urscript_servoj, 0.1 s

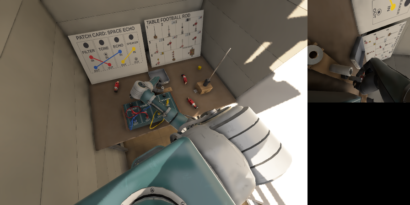R joints 7 15 -21 103 -41 -102 22, 443 -287 781, -34 -63 -70, 88 -48 1, 4, tips 17 33 124, 16 60 126, 7 44 67, -10 42 59, -22 41 53. Torso joints 696. Head -30 63. Camera 107 -34 1397, 39 -23 -89, -50 -87 0
servoj([0.1228, 0.2549, -0.3634, 1.7946, -0.7221, -1.7805, 0.3871])
rq_move(244)
set_thumb([0.017, 0.033, 0.124])
set_index([0.016, 0.060, 0.126])
set_middle([0.007, 0.044, 0.067])
set_ring([-0.010, 0.042, 0.059])
set_little([-0.022, 0.041, 0.053])
set_torso([0.696])
set_head([-0.5218, 1.0982])

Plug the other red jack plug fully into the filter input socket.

rq_move(240)
set_thumb([0.017, 0.031, 0.124])
set_index([0.016, 0.061, 0.125])
set_middle([0.007, 0.044, 0.066])
set_ring([-0.010, 0.042, 0.058])
set_little([-0.021, 0.040, 0.053])
